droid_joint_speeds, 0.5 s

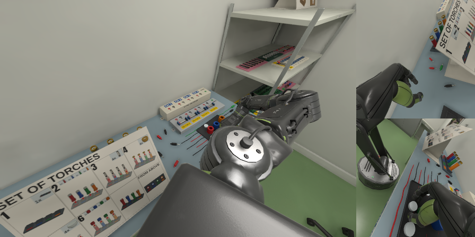R joints 96 117 -135 63 -40 77 48, 63 -625 19, 0 1 -100, 49 87 1, 31, tips 15 23 125, 24 69 126, 7 70 125, -10 40 66, -21 39 59. L joints 97 48 -98 84 113 -55 -31, 556 194 232, 0 0 -100, -50 87 0, 13, tips 15 -27 124, 15 -66 125, 7 -44 74, -10 -40 66, -21 -39 60. Torso joints 470. Base. Head -59 44. Camera 63 -72 623, 37 -62 -70, -86 -51 0

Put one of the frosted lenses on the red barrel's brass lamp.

[0.00, 0.00, 0.00, 0.00, 0.00, 0.00, 0.00, 0.96, 0.004, 0.039, -0.014, -0.004, -0.021, -0.006, -0.002, -0.019, -0.008, 0.000, 0.000, -0.006, 0.002, 0.001, -0.006, 0.00, 0.00, 0.00, 0.00, 0.00, 0.00, 0.00, 0.87, 0.000, 0.000, 0.000, 0.000, 0.000, 0.000, 0.000, 0.000, 0.000, 0.000, 0.000, 0.000, 0.000, 0.000, 0.000, 0.000, 0.000, 0.000, 0.000, 0.00, 0.00]
